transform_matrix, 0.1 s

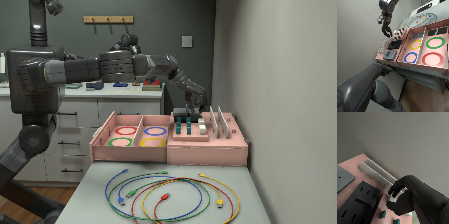R 628 -197 965, 9 -3 -100, 96 -26 9, 15, tips 15 31 125, 24 61 125, 6 62 126, -10 40 66, -21 39 59. L 457 215 1015, 0 0 -100, -57 82 0, 96, tips 15 12 123, 21 -106 124, 4 -106 125, -13 -107 122, -28 -104 102. Base. Camera 263 -1283 1324, 21 93 -31, 98 -22 0
right matrix: 0.257 0.962 0.088 0.628 0.966 -0.255 -0.027 -0.197 -0.003 0.092 -0.996 0.965; gripper: 0.015; thumb: 0.015 0.031 0.125; index: 0.024 0.061 0.125; middle: 0.006 0.062 0.126; ring: -0.010 0.040 0.066; little: -0.021 0.039 0.059
left matrix: -0.821 -0.571 0.003 0.457 -0.571 0.821 0.001 0.215 -0.003 -0.001 -1.000 1.015; gripper: 0.096; thumb: 0.015 0.012 0.123; index: 0.021 -0.106 0.124; middle: 0.004 -0.106 0.125; ring: -0.013 -0.107 0.122; little: -0.028 -0.104 0.102
base: 0.000 0.000 0.000

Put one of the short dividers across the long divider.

right matrix: 0.264 0.959 0.101 0.677 0.965 -0.262 -0.031 -0.214 -0.003 0.105 -0.994 0.965; thumb: 0.015 0.032 0.124; middle: 0.006 0.061 0.125
left matrix: -0.821 -0.571 0.003 0.457 -0.571 0.821 0.000 0.215 -0.002 -0.002 -1.000 1.015
